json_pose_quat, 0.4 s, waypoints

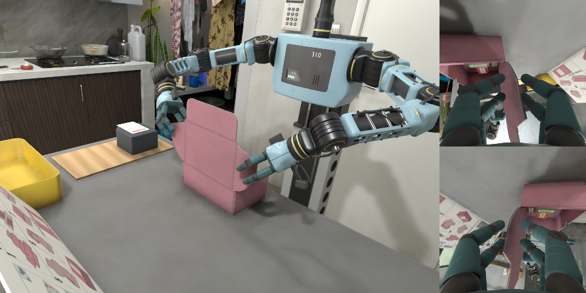R 589 -149 989, 26 69 -67, -96 19 -18, 24, tips 18 -20 131, 19 20 131, -19 20 131, -19 -20 131. L 587 159 975, 27 -69 -67, 96 21 18, 24, tips 18 20 131, 19 -20 131, -19 -20 131, -19 20 131. Base. Camera 1120 561 1334, -66 -63 -40, -72 69 8
{"right": {"position": [0.589, -0.149, 0.989], "rotation": [0.359, -0.606, 0.684, 0.188], "gripper": 0.024, "thumb": [0.018, -0.020, 0.131], "index": [0.019, 0.020, 0.131], "middle": [-0.019, 0.020, 0.131], "ring": [-0.019, -0.020, 0.131]}, "left": {"position": [0.587, 0.159, 0.975], "rotation": [0.363, 0.603, 0.686, -0.185], "gripper": 0.024, "thumb": [0.018, 0.020, 0.131], "index": [0.019, -0.020, 0.131], "middle": [-0.019, -0.020, 0.131], "ring": [-0.019, 0.020, 0.131]}, "base": [0.000, 0.000, 0.000]}

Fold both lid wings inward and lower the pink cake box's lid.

{"right": {"position": [0.589, -0.136, 0.976], "rotation": [0.359, -0.606, 0.685, 0.187], "thumb": [0.018, -0.019, 0.131]}, "left": {"position": [0.588, 0.159, 0.975]}}
